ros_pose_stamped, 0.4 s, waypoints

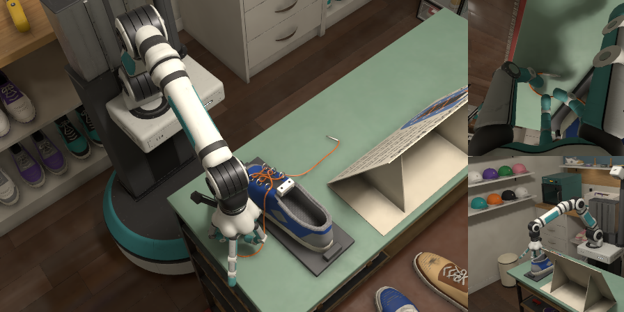R 633 -125 28, 3 1 -100, 53 85 2, 24, tips 0 -20 132, 113 -37 129, 12 16 133, -12 16 132, -113 -36 129. Base. Camera 1087 -420 1114, -48 33 -81, 66 75 -8
pose: {position: {x: 0.6331, y: -0.1247, z: 0.0275}, orientation: {x: 0.274, y: 0.962, z: 0.007, w: 0.016}}
gripper: {position: 0.0240}
thumb: {thumb_x: 0.0000, thumb_y: -0.0201, thumb_z: 0.1325}
index: {index_x: 0.1133, index_y: -0.0369, index_z: 0.1287}
middle: {middle_x: 0.0118, middle_y: 0.0163, middle_z: 0.1327}
ring: {ring_x: -0.0117, ring_y: 0.0158, ring_z: 0.1324}
little: {little_x: -0.1131, little_y: -0.0364, little_z: 0.1291}
base: {forward: 0.0000, left: 0.0000, turn_left: 0.000}

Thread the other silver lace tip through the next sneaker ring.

pose: {position: {x: 0.6261, y: -0.1275, z: 0.0023}, orientation: {x: 0.357, y: 0.934, z: 0.001, w: 0.004}}
gripper: {position: 0.0247}
index: {index_x: 0.1135, index_y: -0.0366, index_z: 0.1285}
middle: {middle_x: 0.0121, middle_y: 0.0169, middle_z: 0.1328}
ring: {ring_x: -0.0120, ring_y: 0.0162, ring_z: 0.1324}
little: {little_x: -0.1125, little_y: -0.0371, little_z: 0.1286}
base: {forward: 0.0000, left: 0.0001, turn_left: 0.000}
